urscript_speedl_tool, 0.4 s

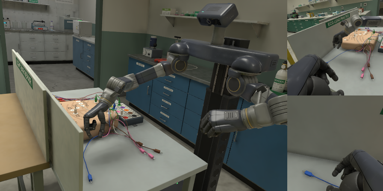R -150 465 799, 20 88 -44, -90 -2 -44, 11, tips 15 28 124, 15 65 125, 6 44 74, -10 40 66, -21 39 59. L 253 331 662, -14 85 51, 97 21 -8, 11, tips 15 -28 125, 15 -65 126, 7 -43 74, -10 -41 66, -21 -39 60. Base. Camera 590, 3 33 94, 100 -10 0

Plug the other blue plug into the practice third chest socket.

speedl(in_tool([0.056, 0.078, 0.197, -0.02, 0.61, 0.15]), a=5) # right
rq_move(224) # right
set_thumb([0.000, 0.000, 0.000]) # right
set_index([0.000, 0.000, 0.000]) # right
set_middle([0.000, 0.000, 0.000]) # right
set_ring([0.000, 0.000, 0.000]) # right
set_little([0.000, 0.000, 0.000]) # right
speedl(in_tool([0.000, 0.000, 0.000, 0.00, 0.00, 0.00]), a=5) # left
rq_move(225) # left
set_thumb([0.000, 0.000, 0.000]) # left
set_index([0.000, 0.000, 0.000]) # left
set_middle([0.000, 0.000, 0.000]) # left
set_ring([0.000, 0.000, 0.000]) # left
set_little([0.000, 0.000, 0.000]) # left
set_base([0.000, 0.000, 0.000])
